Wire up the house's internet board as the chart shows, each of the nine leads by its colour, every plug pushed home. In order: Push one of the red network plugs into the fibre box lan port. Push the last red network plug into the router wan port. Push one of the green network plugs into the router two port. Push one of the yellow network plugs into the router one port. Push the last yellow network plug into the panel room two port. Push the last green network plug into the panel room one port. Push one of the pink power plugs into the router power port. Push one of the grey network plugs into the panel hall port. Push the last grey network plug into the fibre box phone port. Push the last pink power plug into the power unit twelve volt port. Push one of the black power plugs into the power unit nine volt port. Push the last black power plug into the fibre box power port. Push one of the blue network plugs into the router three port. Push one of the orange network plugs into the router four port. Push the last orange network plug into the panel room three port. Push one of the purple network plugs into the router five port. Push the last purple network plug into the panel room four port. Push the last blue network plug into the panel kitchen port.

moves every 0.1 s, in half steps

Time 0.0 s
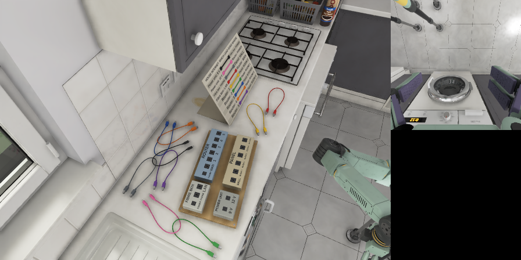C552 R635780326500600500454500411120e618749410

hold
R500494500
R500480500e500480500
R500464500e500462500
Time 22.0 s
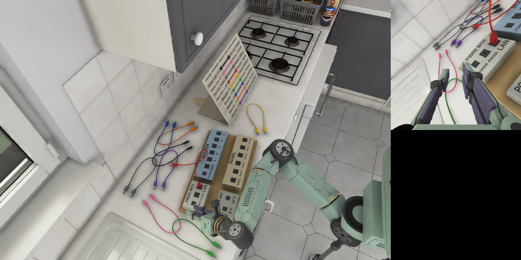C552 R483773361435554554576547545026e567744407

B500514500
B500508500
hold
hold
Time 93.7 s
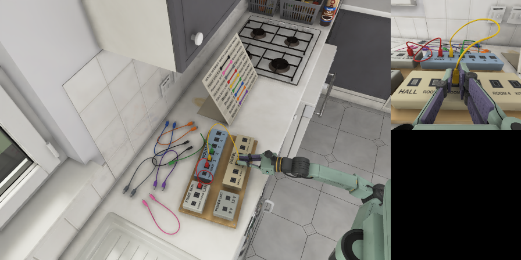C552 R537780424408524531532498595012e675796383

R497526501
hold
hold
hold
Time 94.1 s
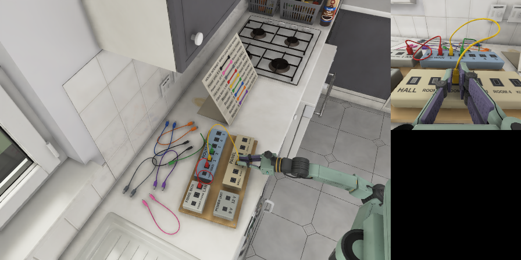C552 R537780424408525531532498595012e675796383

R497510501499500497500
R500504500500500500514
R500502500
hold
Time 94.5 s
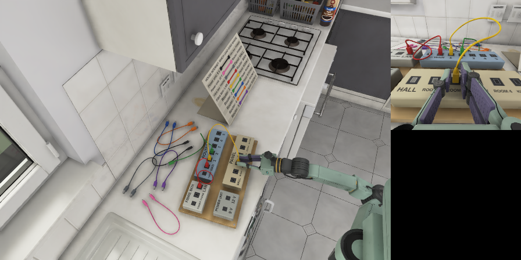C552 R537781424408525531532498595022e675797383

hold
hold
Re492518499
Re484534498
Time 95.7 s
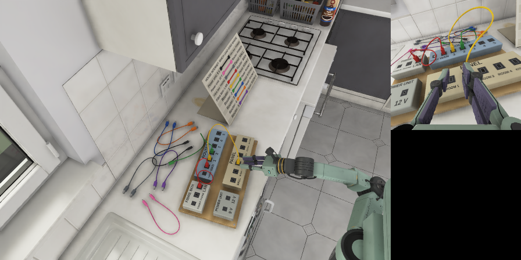C552 R538772415419547536551525582026e669790389

R406460444435548487500e357354594
R394458442435556487500e329350576
R389458438436562487500
R389462436436564487500
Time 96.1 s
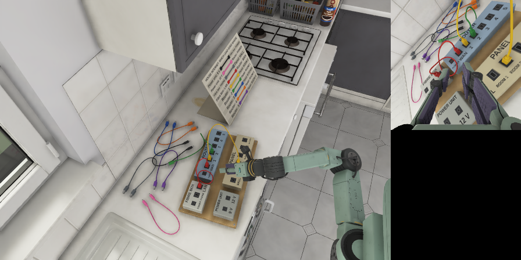C552 R515764402441572536580548536026e635759405

R394472435440564489500
R402482441447558489500
R424492453459546491500
R452500469474530495500
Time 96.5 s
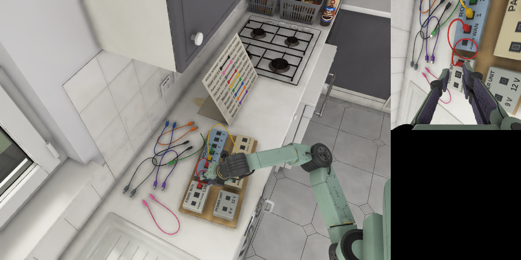C552 R497761391460587527588545486026e602744402

R478502485487514500500
hold
hold
hold
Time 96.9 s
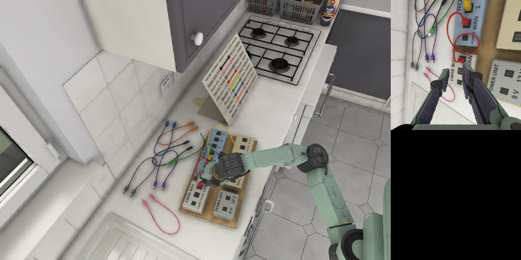C552 R495761390460588525588545482026e598743401

hold
B501499500
B503495500
B505490500
R499502502 B508484500
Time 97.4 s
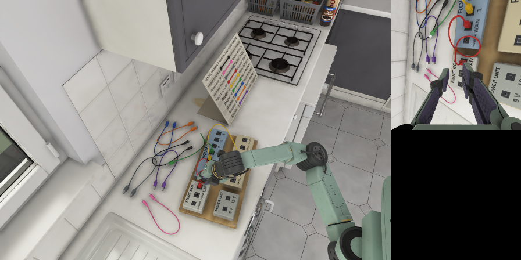C552 R495761393460588526587545482026e597743403

B510478500
B513473500
B516468500
B518464499
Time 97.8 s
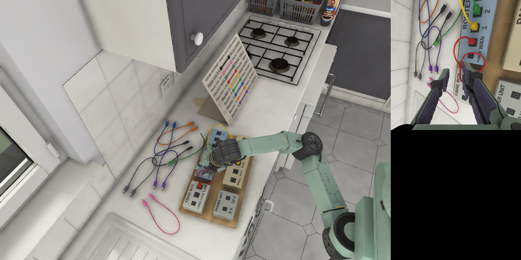C552 R493761406460588526587545482026e596743415

B519461499
B519460500
B520458500
B521457500
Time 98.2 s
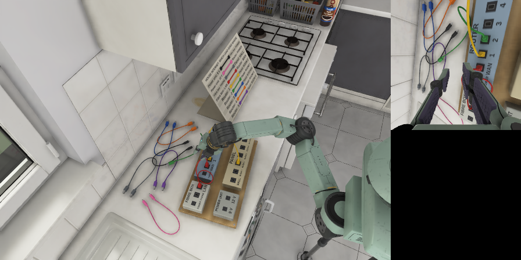C552 R491761426460588526587545482026e594743434

B521458499
B520459500
B518462500
B517465500
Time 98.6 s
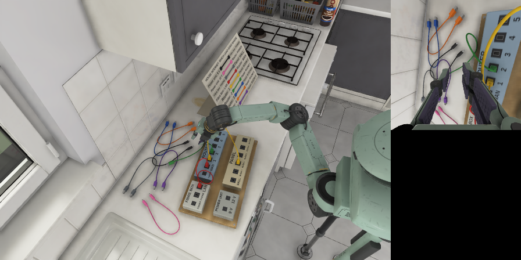C552 R489761445460588525587545482026e592743454

B516468499
B514472500
B511477500
B508483500
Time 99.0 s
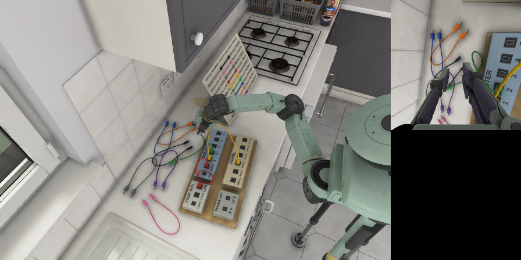C552 R487761458460588525587545481026e590743467

B505489500
hold
hold
hold
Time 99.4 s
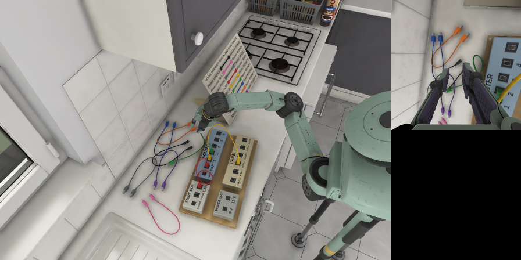C552 R487761459460588526587545482026e590743470

hold
hold
R478508484488514498500
R456520464474528495500
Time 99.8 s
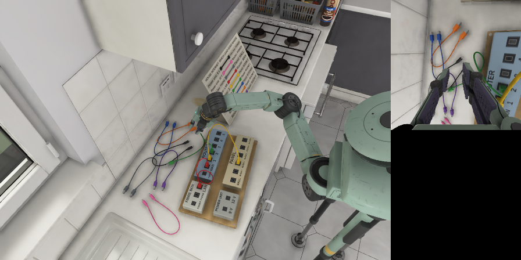C552 R484762457463590523586543473026e587743469

R428540446459544491500
R417558435450556490500
R412572427447562489500
R419574432449560488500
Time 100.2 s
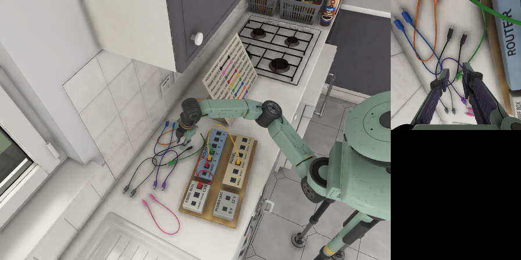C552 R467775444475597501569518430026e566747462

R439562452457550489500
R463546474469536491500
R483524489484520496500
R495508496
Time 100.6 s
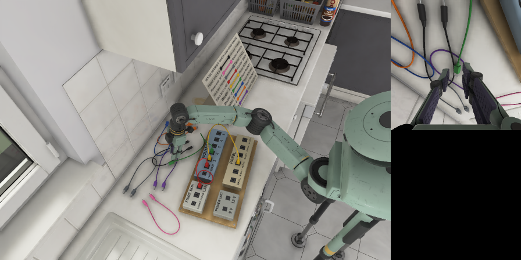C552 R460783438480597488551500414026e556753457

R500500500499500502500
hold
R499502502496500499495
R497512501484506490500
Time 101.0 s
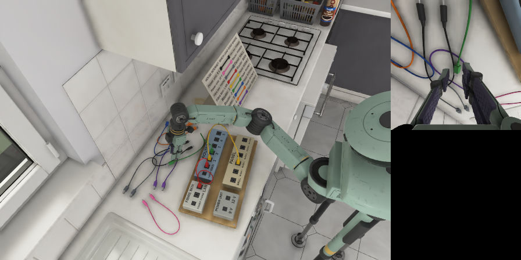C552 R460783438480597486551498414024e556754457

R495522502471510481500
R490538503459514472500
R490546498457516471500
R493542491473510481500
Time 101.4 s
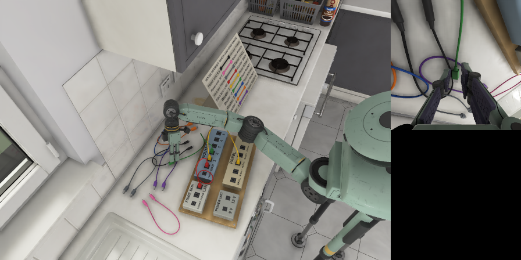C552 R458791439495591460539465415021e547759451

R495530490489504494479
R500516494
R501506498
hold
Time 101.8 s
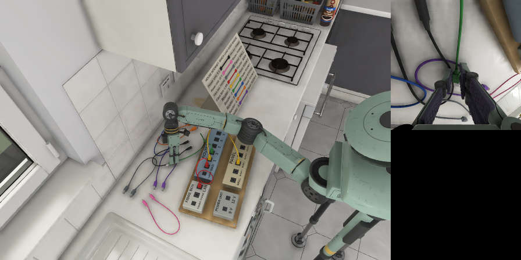C552 R458794437496591458538462415015e546762450

hold
hold
hold
hold
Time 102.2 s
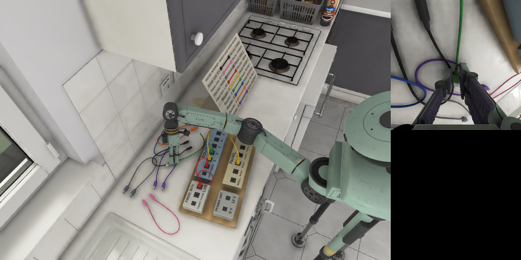C552 R458794437496591458538462415014e546762450

hold
hold
hold
hold
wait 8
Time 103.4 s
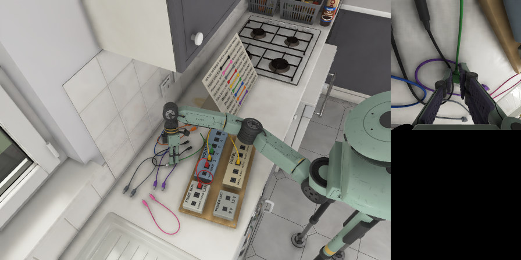C552 R458794437496591458538463415014e546762450

hold
hold
hold
hold
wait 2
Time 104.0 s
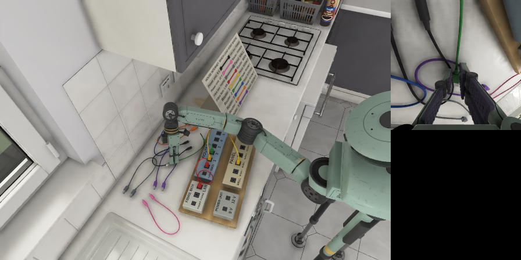C552 R458794437496591458538463415014e546762450

hold
hold
hold
hold
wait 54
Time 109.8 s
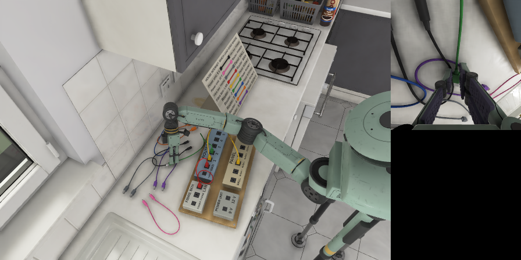C552 R458794437496591458538463415014e546762450

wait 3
R501498498502498501500
R503476497509490503500
R508450495518478509500e507454498
R519426488532454518500e520424503
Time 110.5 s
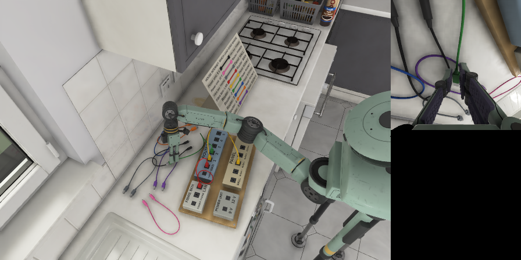C552 R458789437496593464546469417014e547757450

R532420482543436522500e535416509
R541424477549424522500
R542432477550420521500
R543436475551416519500
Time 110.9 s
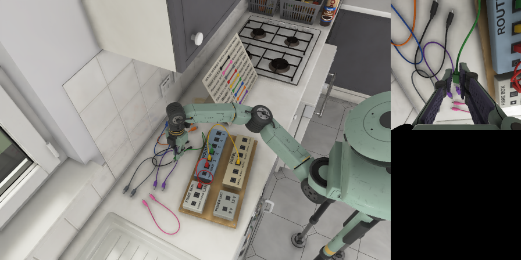C552 R466773432491599495585505448014e555741452

R545436476553416517500e548452513
R545438476552418515500e546464515
R545436476555416514500e551464517
R545436476555418512500e557462514
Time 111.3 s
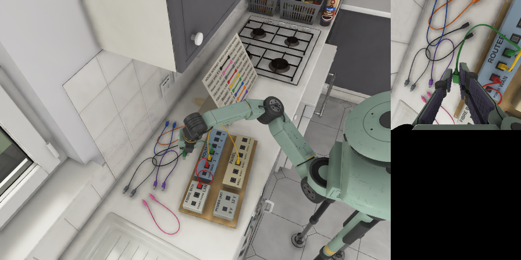C552 R476760427473593523596525513014e566732456

R545436476556418510500
R546438479557422508500
R544442480555428507500e543502522
R536454483545444504500e526516522
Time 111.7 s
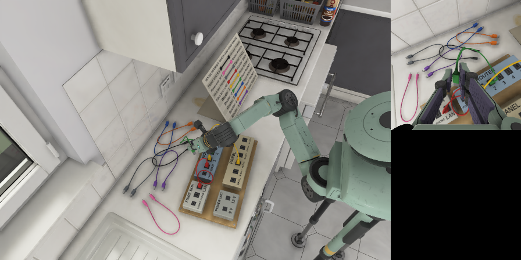C552 R485746422448577537569512571014e578727459

R523470489532464501500e517508513
R510484495517480500500e511500504
hold
hold
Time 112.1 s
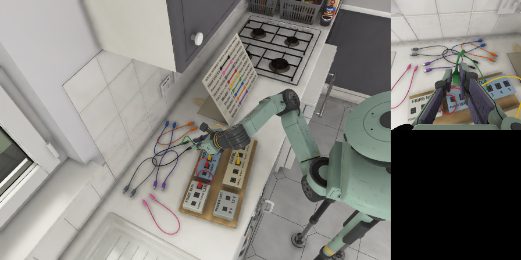C552 R489742420441571538555501584014e581728461

hold
hold
hold
R501500498
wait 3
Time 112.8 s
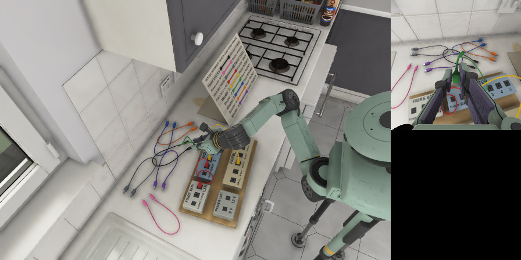C552 R489742420441571538555501583014e581728461

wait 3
R501500503 B500501500
B500502500
R501500503 B500502500
R502500505 B500503500
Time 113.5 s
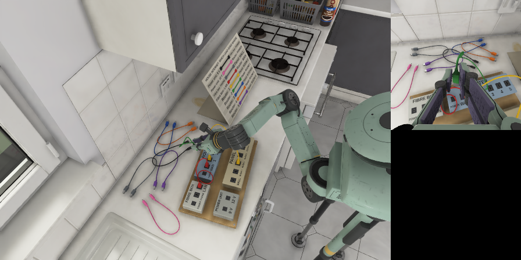C552 R489742420441571538555501583014e581729461

R504500508 B500503500
R502500507 B500504500
R502500507 B500504500
R503500510 B500505500
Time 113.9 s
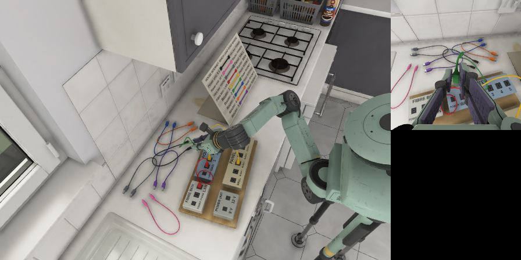C552 R489742420441571538555501583014e582729460

R505500510 B500506500
R504500512 B500507500
R504500512 B500507500
R503500514 B500507500
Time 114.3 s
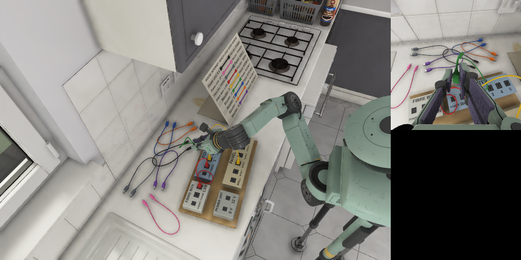C552 R489742420441571538555501583014e583730458

R505500515 B500508500
R505500515 B500508500
R505500517 B500509500
R506500519 B499509500
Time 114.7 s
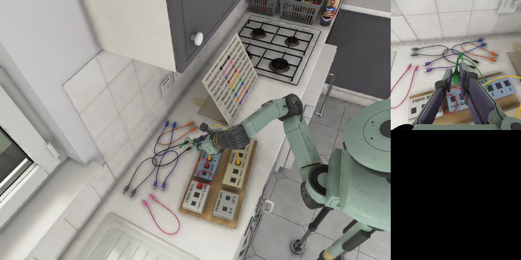C552 R489742420441571538555501583014e584731457

R506500517 B499510500
R506500519 B500511500
R507500522 B500511500
R505500521 B500511500
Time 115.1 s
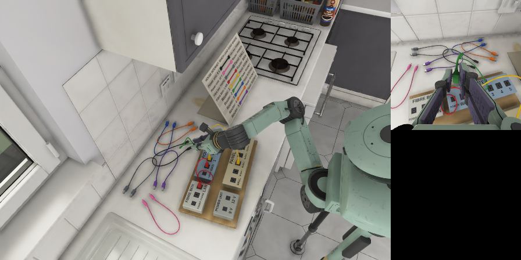C552 R489742420441571538555501583014e586733454

R507500522 B500512500
R508500524 B500513500
R508500524 B500513500
R508500524 B500513500
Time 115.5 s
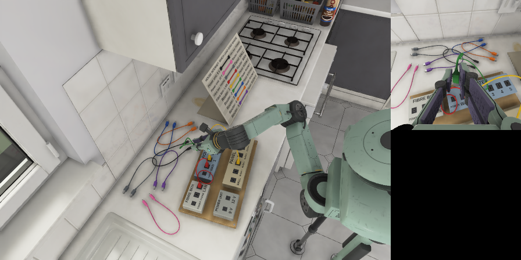C552 R489742420441571538555501583014e587735451

R509500527 B500513499
R507500526 B500514499
R509500527 B500515500
R509500527 B500515500
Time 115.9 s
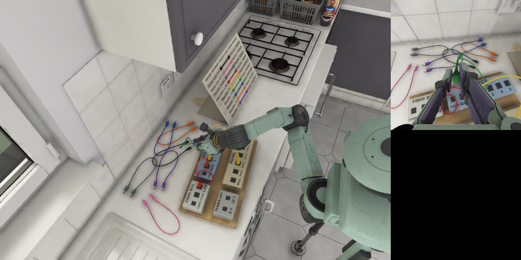C552 R489742420441571538555501583014e589737447

R509500527 B500515500
R510500529 B500516500
R510500529 B500516500
R509500529 B500516500
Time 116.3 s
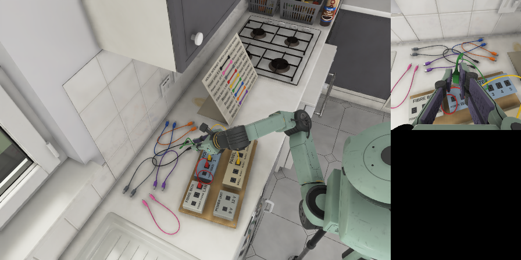C552 R489742420441571538555501583014e591740442

R510500531 B500516500
R510500531 B499517500
R510500531 B499517500
R512498532 B500517500
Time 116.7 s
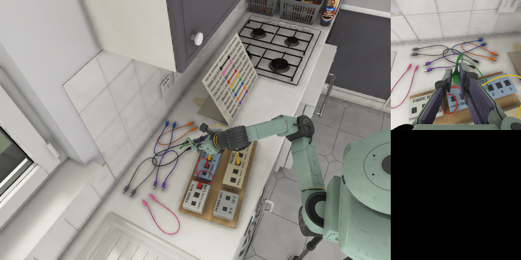C552 R489742420441571538555501583014e593742436

R511498534 B500517500
R509500533 B500518500
R512500532 B500518500
R512500532 B500518500
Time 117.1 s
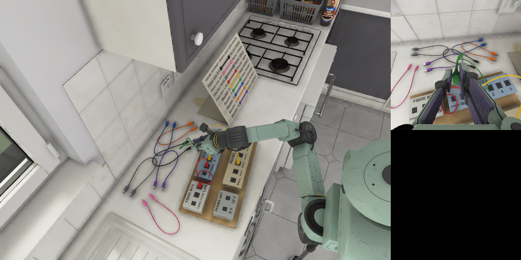C552 R489742420441571538555501583014e595744430

R511502534 B500518500
R511500534 B500518500
R511500534e511516504 B500518500
R511500534 B500518500
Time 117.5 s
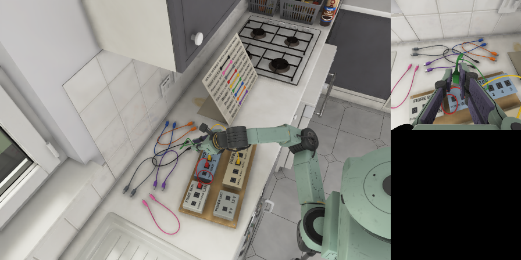C552 R488742420441571538555501583014e595747424

R512500536 B500519499
R511500534 B500518499
R511500534 B500518500
R511500534 B499518500
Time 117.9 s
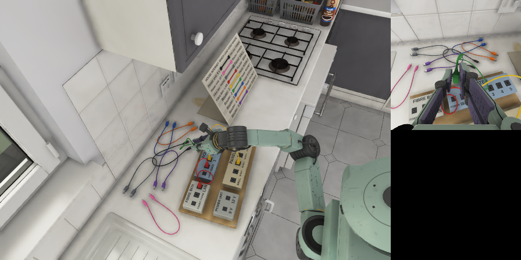C552 R489742420441571538555501583014e596750417

R511500534 B499519500
R510498531 B500518500
R510500531 B500518500
R511502534 B500517500
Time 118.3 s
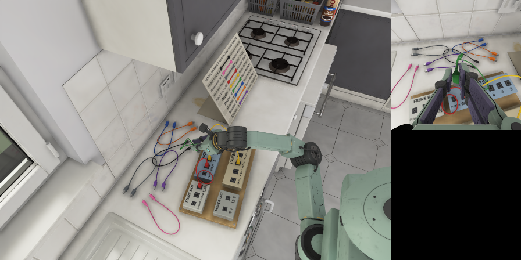C552 R488742420441571538555501583014e596751410

R513500535 B500518500
R512498532 B500517500
R509500533 B500518500
R510500531 B500517500
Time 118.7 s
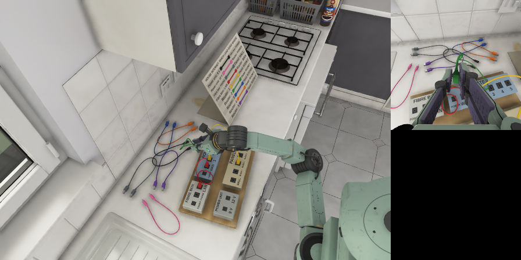C552 R488742420441571538555501583014e596753403

R510500529 B500517500
R510500531 B500517500
R510500531 B500517500
R510500529 B500516500
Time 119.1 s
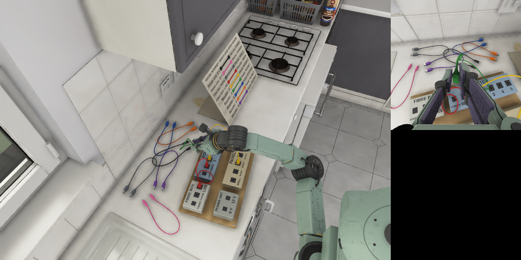C552 R488742419441571538555501583014e595754396

R511500528 B500515500
R510500531 B500516499
R509500529 B499515499
R509500527 B499515500
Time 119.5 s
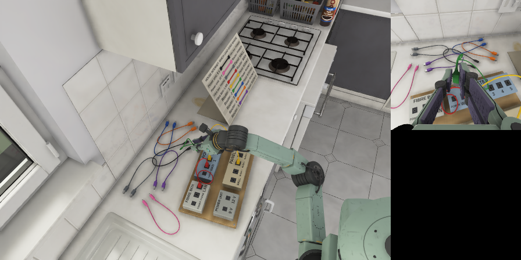C552 R489742419441571538556501583014e595755390

R509498527 B500515500
R509500527 B500515500
R508500524 B500514500
R510500525 B500513500
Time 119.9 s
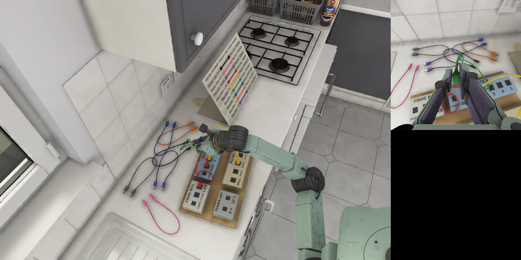C552 R489742419441571538556501583014e594756384

R508500524 B500513500
R506500524 B500512500
R508500524 B500513500
R507500522 B500512500
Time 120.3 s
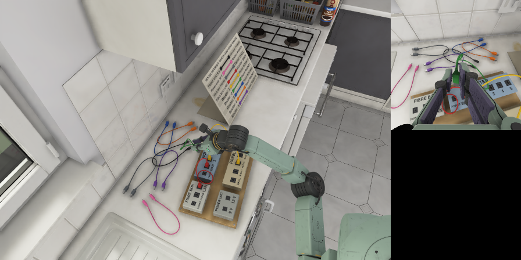C552 R489742419441571538556501583014e592756379

R508500520 B500511500
R506500519 B500511500
R506500519 B500510500
R505500517 B500510500
